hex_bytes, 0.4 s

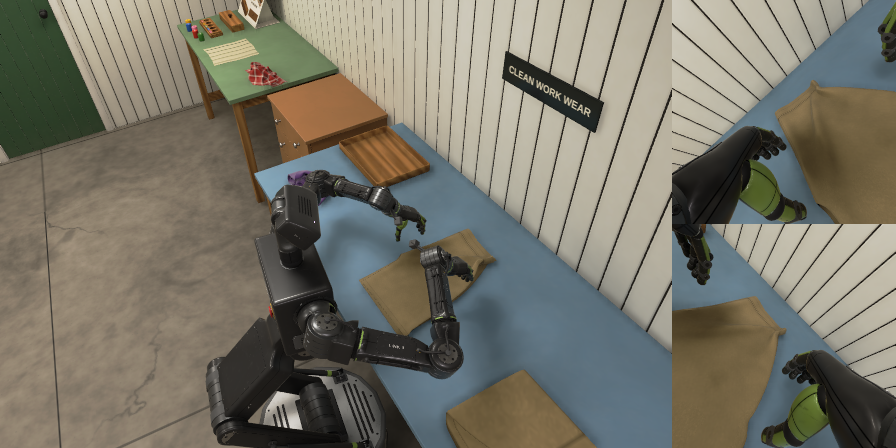R 254 1308 1130, 0 100 0, 79 0 61, 78, tips 15 0 124, 21 93 125, 4 93 125, -13 93 122, -28 95 107. L 146 1308 1366, 0 100 1, -94 0 -35, 78, tips 15 0 125, 21 -93 126, 4 -93 125, -13 -93 122, -27 -95 107. Base. Camera 1419, -6 67 74, 100 9 0

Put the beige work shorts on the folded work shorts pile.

82D80E8377F481A8002F68008008008008008008008008008008008008008008008237FB8348008008003118008008008008008008008008008008008008008008008017FC803
